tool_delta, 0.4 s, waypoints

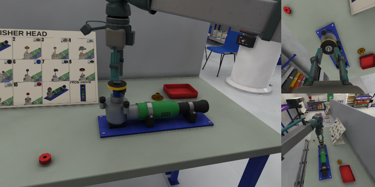R -58 209 559, 0 100 0, 13 0 99, 35. Base. Camera 403, 3 44 90, 100 -7 0

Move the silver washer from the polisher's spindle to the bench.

R499501518500500500499 B500500500
